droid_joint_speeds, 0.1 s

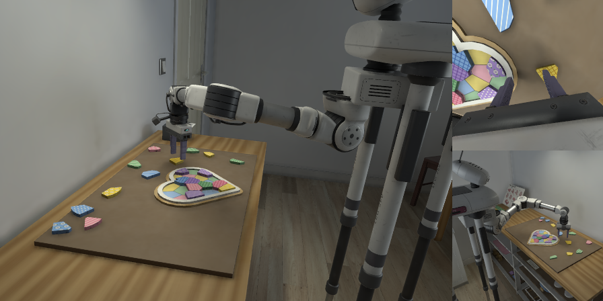R joints -26 103 99 89 77 81 -108, 774 -171 892, 0 0 -100, 73 -68 0, 60. Torso joints 609. Base. Camera 439 975 1332, 12 -94 -33, -99 -16 7

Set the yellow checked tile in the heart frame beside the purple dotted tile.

[0.38, -0.07, 0.15, -0.37, 0.03, -0.08, -0.89, 0.45, 0.000, 0.000, 0.000, 0.00]
